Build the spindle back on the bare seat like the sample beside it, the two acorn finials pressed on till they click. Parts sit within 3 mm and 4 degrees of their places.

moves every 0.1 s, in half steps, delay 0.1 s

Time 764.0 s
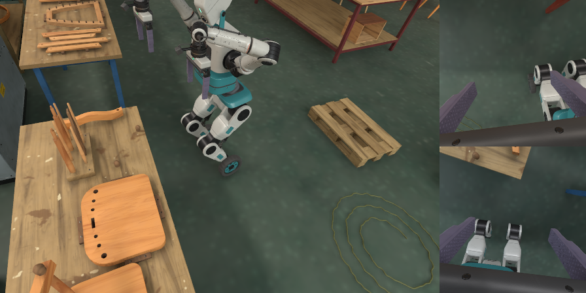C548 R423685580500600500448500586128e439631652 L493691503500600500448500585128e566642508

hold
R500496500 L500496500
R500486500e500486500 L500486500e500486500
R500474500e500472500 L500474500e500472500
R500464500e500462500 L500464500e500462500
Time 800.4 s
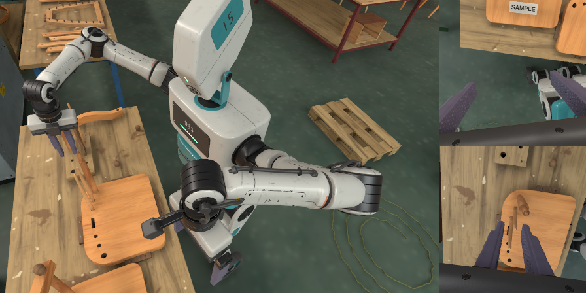C548 R384698407500600500593500537030e401630478 L502654304500600500438500579128e573604317

R462506593
R460506594e519524569
R461506596e524520564
R460504594
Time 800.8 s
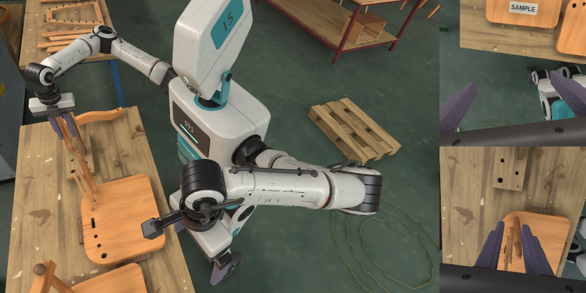C548 R375699428500600500593500537030e405636495 L502654304500600500438500579128e573604317

R460504594
R460506594
R462506593
R463504591
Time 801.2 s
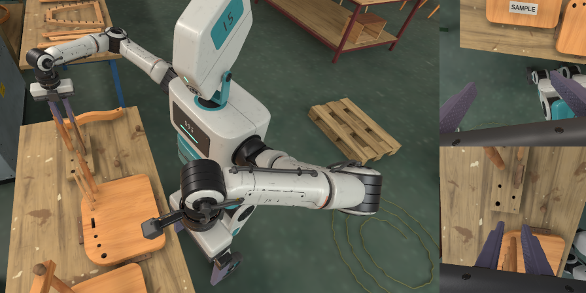C548 R366700449500600500593500537030e410642508 L502654304500600500438500579128e573605317

R465504585
R472504568
R481502546
R491500522
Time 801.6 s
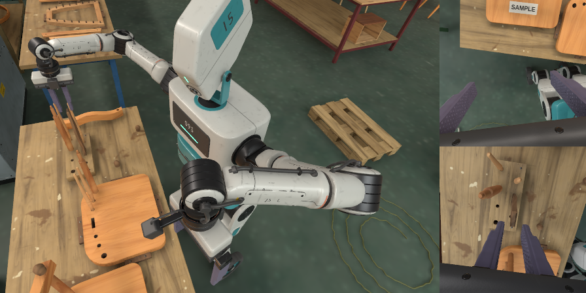C548 R360701466500600500593500537030e415648515 L502654304500600500438500579128e573605317

R496500506
hold
R499500498500500500500
R499504498
R499524498
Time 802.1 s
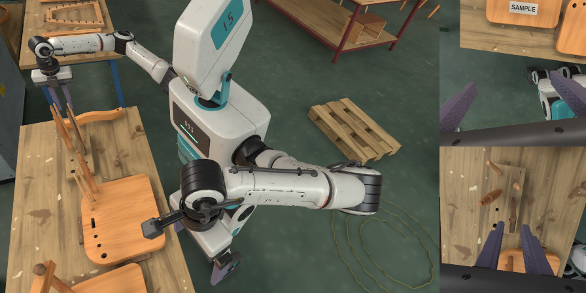C548 R359701468500600500593500537030e415648515 L502654304500600500438500579128e573605317

R502548499
R502568499
R500578500502500499500
R499566498
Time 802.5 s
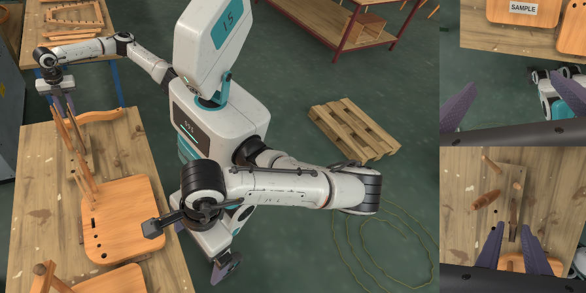C548 R359713468500600501593500537030e416650516 L502654304500600500438500579128e573605317

R499548498
R500524500
hold
R500500500
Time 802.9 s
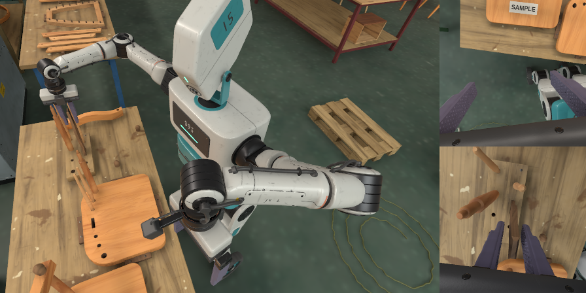C548 R359722468500600501593499537030e415652516 L502654304500600500438500579128e573605317

R500500500500500500470
hold
hold
hold
hold
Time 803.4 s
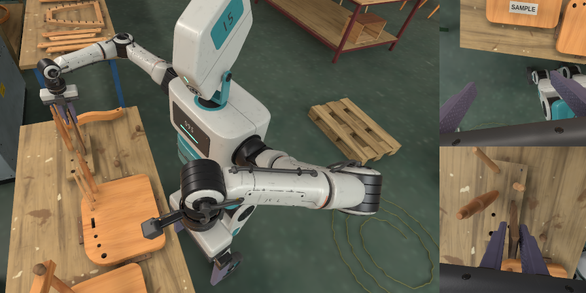C548 R359722468500600501593499537011e415652516 L502654304500600500438500579128e573605317

hold
R500496500e502492499
R500474500
R501452497
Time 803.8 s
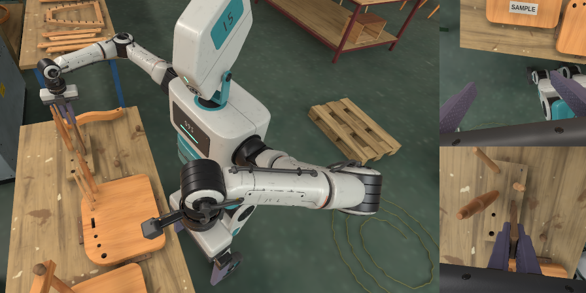C548 R359721468500600501593499537010e415651516 L502654304500600500438500579128e573604317

R504444491
R505446479
R511466456
R519488432
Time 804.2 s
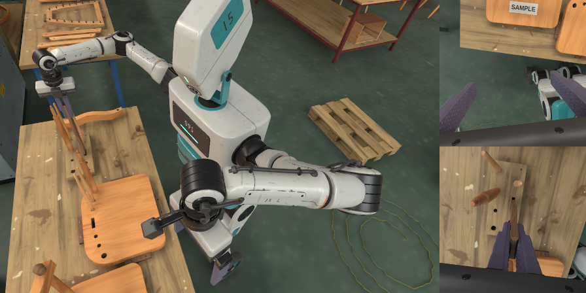C548 R359710465500600501593499537010e415649515 L502654304500600500438500579128e573604317

R524498411
R526500401e471470452
R527500399e474464448
R527498399
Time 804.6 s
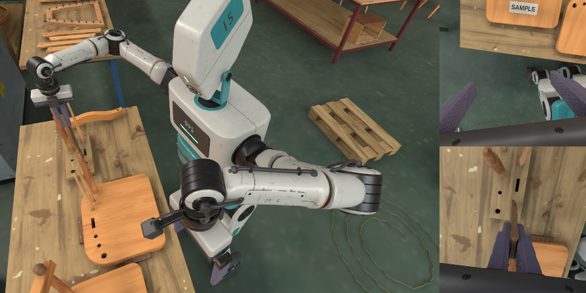C548 R364709447501600502593499537010e409644506 L502654304500600500438500579128e573604317

R528498401
R528500401
R527500399497500499500
R527500399
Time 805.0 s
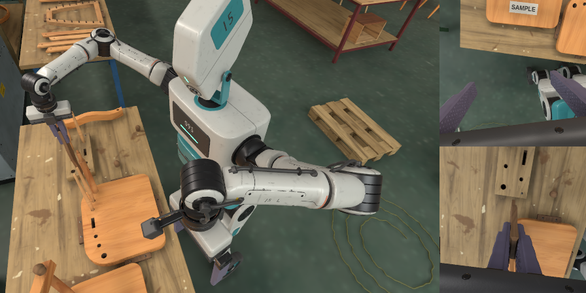C548 R371709425500600502593499537010e403637491 L502654304500600500438500579128e573604317

R527500399e486480420
R528498401e490480415
R528498401e494488413
R528500401e499492411
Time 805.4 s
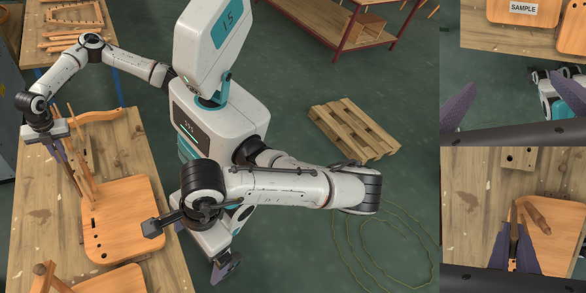C548 R377708402501600501593499537010e399633472 L502654304500600500438500579128e573604317

R528500401
R533502407
R547508429
R558512455
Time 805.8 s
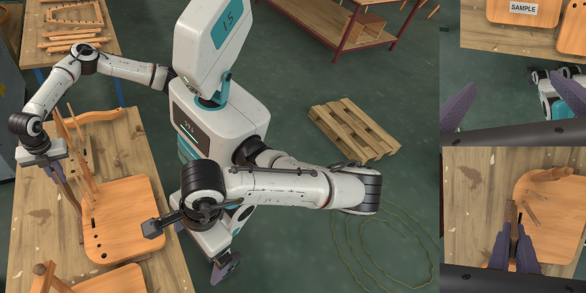C548 R383709380501600501593499537010e400633452 L502654304500600500438500579128e573604317

R555512481
R544510498
R524506503
hold
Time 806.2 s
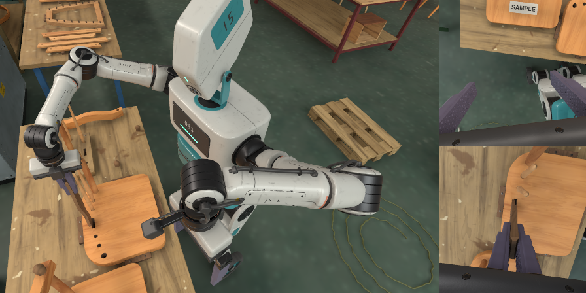C548 R395712375500600501593500537010e401632448 L502654304500600500438500579128e573604317

hold
hold
R501504502
R501512502501500502500
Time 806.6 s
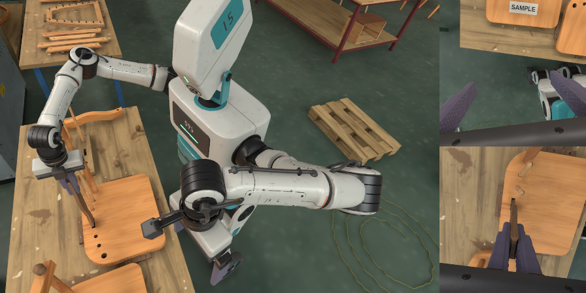C548 R396712375501600501593499537010e401632448 L502654304500600500438500579128e573604317

R501518502
R500522500
R498528501
R498532501
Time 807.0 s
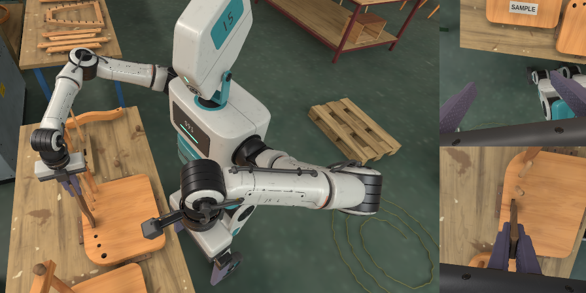C548 R396716375500600501593500537010e400634448 L502654304500600500438500579128e573604317

R500532500
R500526500
R500514500
R500506500
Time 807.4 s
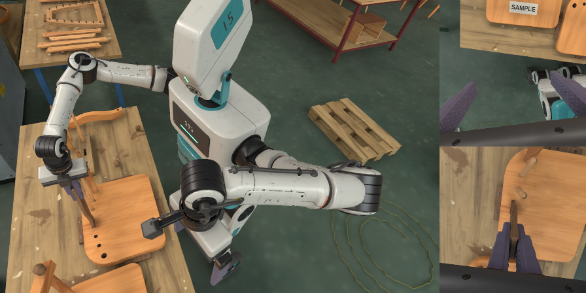C548 R396722375500600501593500537010e400637447 L502654304500600500438500579128e573604317

hold
hold
R500504500500500500516
R500502500500500500520
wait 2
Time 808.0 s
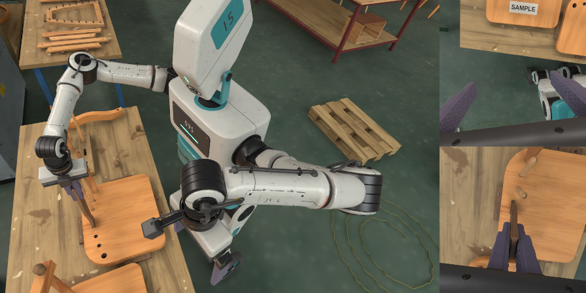C548 R396722375500600501593500537010e400637447 L502654304500600500438500579128e573604317

R500500500
R500498500
hold
R500496500
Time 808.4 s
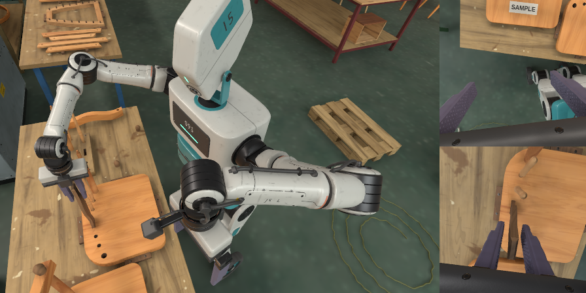C548 R396722375500600501593500537030e400637447 L502654304500600500438500579128e573604317

R500474500e504484503
R500446500e507470505
R499420503e510462511
R497406508e511460517
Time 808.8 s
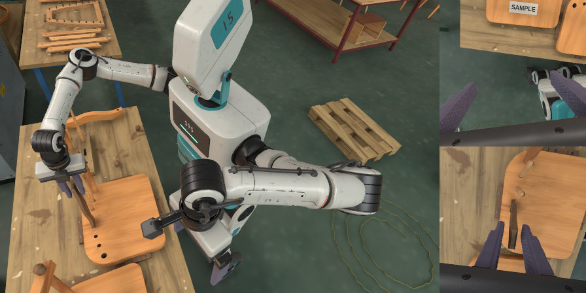C548 R396714375500600501593500537030e400634448 L502654304500600500438500579128e573604317

R489418528e506468533
R480440548e501478551
R470468574e496492572
R463488591500500500500e495502588
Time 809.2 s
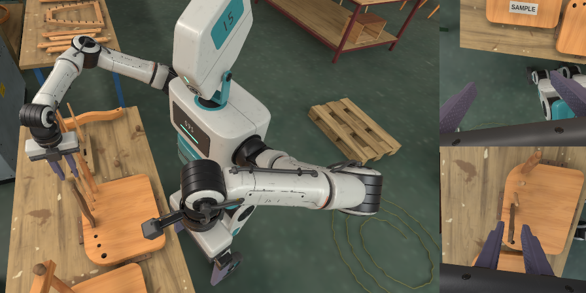C548 R393698383500600501593500537030e402627455 L502654304500600500438500579128e573604317

R461498599
R461500600
R459502600
R459502600
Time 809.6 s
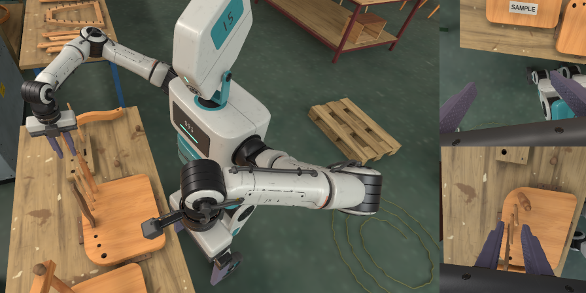C548 R384697405500600500593500537030e401629476 L502654304500600500438500579128e573604317

R461500599e517518577
R461500600
R461500600
R459502600
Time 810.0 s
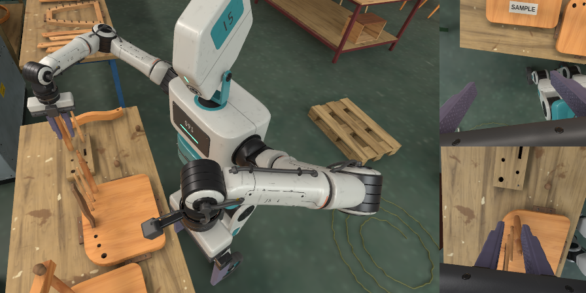C548 R375697427500600500593500537030e405634494 L502654304500600500438500579128e573604317

R458500598
R461500599
R461500599
R461500599
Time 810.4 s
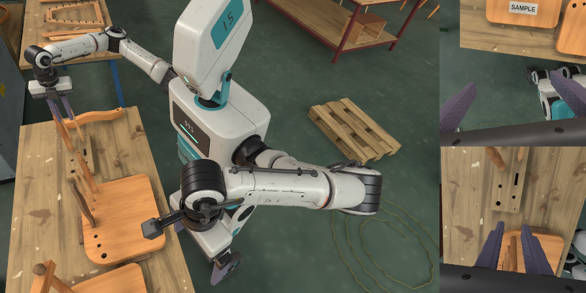C548 R366697450500600500593500537030e410642507 L502654304500600500438500579128e573604317

R461500599
R461502599
R461514596
R466528587500500500500
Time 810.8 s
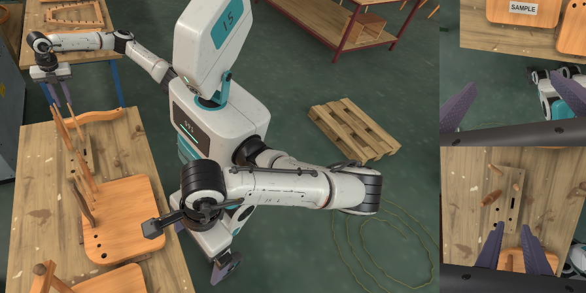C548 R357698472500600500593500537030e415648515 L502654304500600500438500579128e573604317

R474534563
R482532540
R491518518
hold
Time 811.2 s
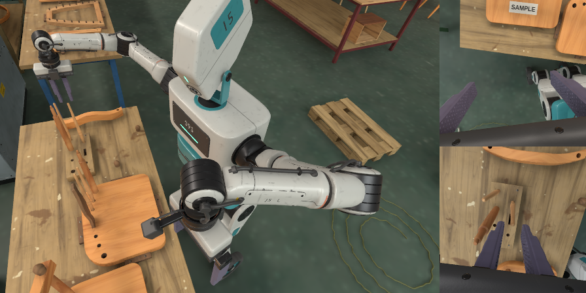C548 R352705484500600499593500537030e417651518 L502654304500600500438500579128e573604317

hold
hold
hold
R502526499
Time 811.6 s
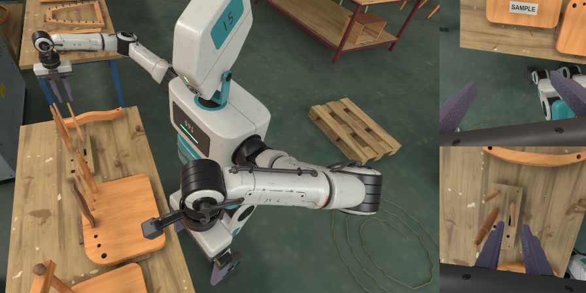C548 R352705484500600500593500537030e418651518 L502654304500600500438500579128e573604317

R502554499
R500572500502500499500
R500578500
R499568498
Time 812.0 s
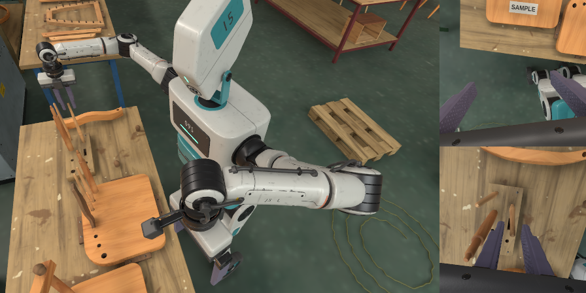C548 R352717484501600501593499537030e418653519 L502654304500600500438500579128e573604317

R500550500
R500526500
R502508499
hold
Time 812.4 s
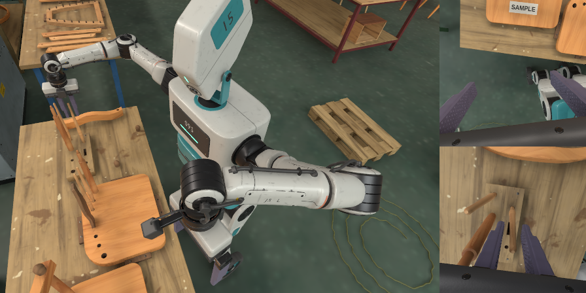C548 R352726484500600501593499537030e418654519 L502654304500600500438500579128e573604317

R500500500501500502470
hold
hold
hold
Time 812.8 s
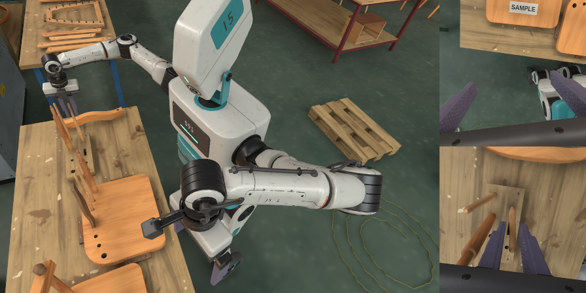C548 R352726484500600501593500537014e418654519 L502654304500600500438500579128e573604317

hold
hold
R500494500
R500474500
R499452498
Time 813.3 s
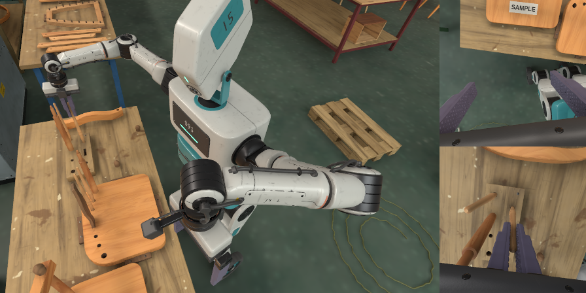C548 R352725484500600501593500537010e418654519 L502654304500600500438500579128e573604317

R503444492
R506448481
R513468455
R519488427
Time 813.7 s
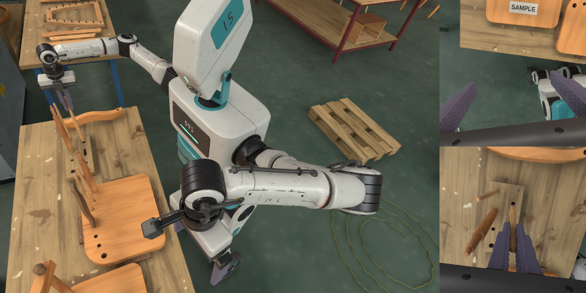C548 R353714481499600501593500537010e418653519 L502654304500600500438500579128e573604317

R524498411e479474472
R526500401e475472468
R527498399
R530502400
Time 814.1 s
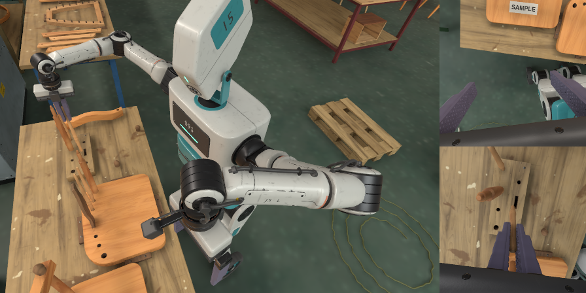C548 R359713461500600502593500537010e413648513 L502654304500600500438500579128e573604317

R530500400
R529500398
R527500399e471472439
R527500399
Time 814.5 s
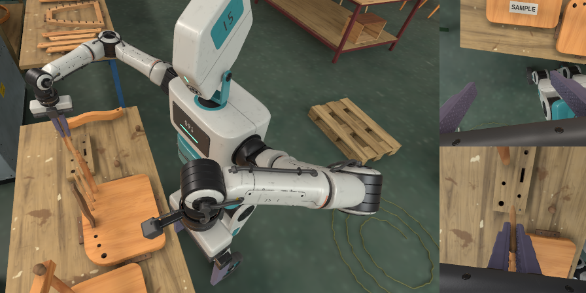C548 R365713438500600502593499537010e406644502 L502654304500600500438500579128e573604317

R530498400
R530500400
R528500401
R527500399
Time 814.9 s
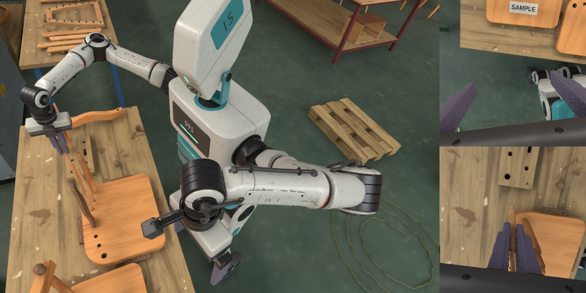C548 R372713416500600502593500537010e400639486 L502654304500600500438500579128e573604317

R530500400e490484415
R531500401e496484412
R532498400
R535500401
